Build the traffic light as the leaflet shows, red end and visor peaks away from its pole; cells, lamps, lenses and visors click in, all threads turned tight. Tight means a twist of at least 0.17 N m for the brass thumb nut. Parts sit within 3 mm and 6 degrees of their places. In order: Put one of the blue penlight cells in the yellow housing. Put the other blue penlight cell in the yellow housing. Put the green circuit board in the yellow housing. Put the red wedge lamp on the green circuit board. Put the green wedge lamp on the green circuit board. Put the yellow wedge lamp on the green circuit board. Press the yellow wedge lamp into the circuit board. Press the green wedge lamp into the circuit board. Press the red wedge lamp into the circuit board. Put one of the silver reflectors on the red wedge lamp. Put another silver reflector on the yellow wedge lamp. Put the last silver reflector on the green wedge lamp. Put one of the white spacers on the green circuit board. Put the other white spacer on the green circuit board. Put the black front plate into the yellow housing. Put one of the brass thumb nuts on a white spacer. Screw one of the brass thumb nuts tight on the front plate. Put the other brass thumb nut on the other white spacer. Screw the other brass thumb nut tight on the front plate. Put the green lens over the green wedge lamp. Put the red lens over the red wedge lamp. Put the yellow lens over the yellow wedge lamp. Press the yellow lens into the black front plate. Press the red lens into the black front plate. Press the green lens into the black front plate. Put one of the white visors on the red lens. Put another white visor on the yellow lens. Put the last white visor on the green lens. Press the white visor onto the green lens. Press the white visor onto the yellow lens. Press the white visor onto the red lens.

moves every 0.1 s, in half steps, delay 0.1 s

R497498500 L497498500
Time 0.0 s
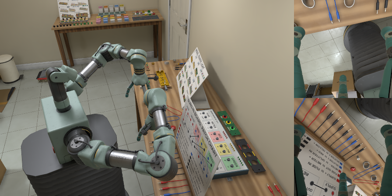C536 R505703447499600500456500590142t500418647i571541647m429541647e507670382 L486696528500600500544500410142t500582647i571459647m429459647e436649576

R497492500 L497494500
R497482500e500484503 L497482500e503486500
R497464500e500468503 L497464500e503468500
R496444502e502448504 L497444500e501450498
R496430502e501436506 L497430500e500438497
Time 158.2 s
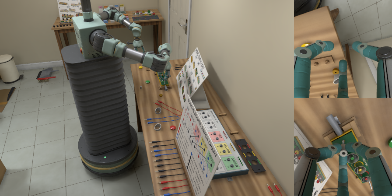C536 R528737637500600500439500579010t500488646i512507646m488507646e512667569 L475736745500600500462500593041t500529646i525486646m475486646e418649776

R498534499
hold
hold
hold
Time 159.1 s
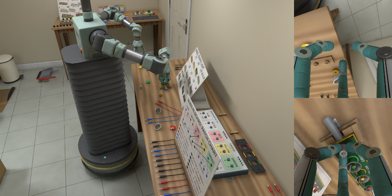C536 R528743637500600500439500579012t500487647i513507647m487508646e511671570 L475736745500600500462500593041t500529646i525486646m475486646e418649776

Rt500496500i503502500m496502500
Rt500491500i507504500m493504500
Rm495503500
hold
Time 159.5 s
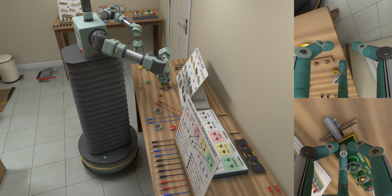C536 R528743637500600500439500579024t500481646i517510647m482510646e511671570 L475736745500600500462500593041t500529646i525486646m475486646e418649776

Rt500498500
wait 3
R498486499
R498470499
R487448497
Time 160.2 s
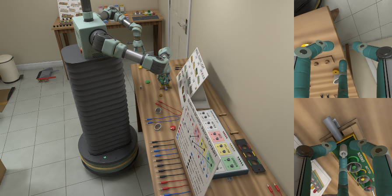C536 R528743637500600500439500579030t500477646i520511647m481511646e511671569 L475736745500600500462500593041t500529647i525486646m475486646e418649776

R468428496
R436430494500498500500
R405452492500496500500
R381480491499494502500
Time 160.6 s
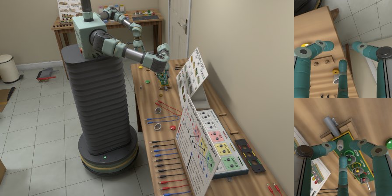C536 R525734637500600500438500579030t500477646i520511647m481511646e512667568 L475736745500600500462500593041t500529647i525486646m475486646e418649776

R367500489499494502500
R362508489499494502500
R362510489499494502500
R363512491500494500500
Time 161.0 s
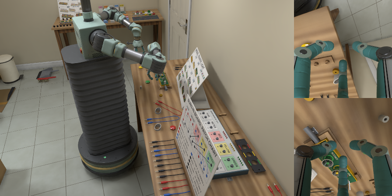C536 R506733635500600500436500577030t500477646i520511647m481511646e511668566 L474736745500600500462500593041t500529646i525486646m475486646e418649776

R369514490500494500500
R389524490
R421534495
R452536496500498503500
